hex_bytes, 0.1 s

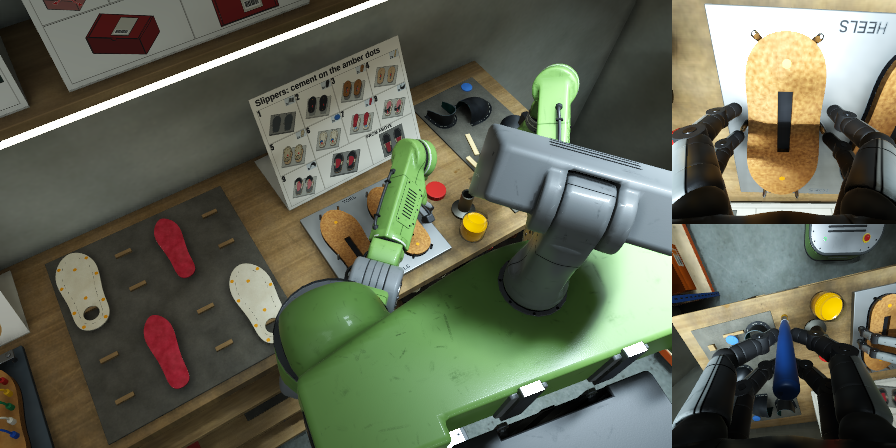R 413 1009 802, 0 100 0, -94 0 -34, 9, tips 18 -11 146, 18 14 146, -18 6 145, -18 -4 145. L 157 1163 756, 0 100 0, -85 0 -52, 95, tips 19 56 147, 18 -55 146, -18 -57 147, -18 57 147. Base. Camera 1192, 0 84 54, 100 0 0

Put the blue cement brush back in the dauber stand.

800800800800800800FFF8008008008008008008008008008008008008008008008008008003CE800800800800800800800800800800800800800800800
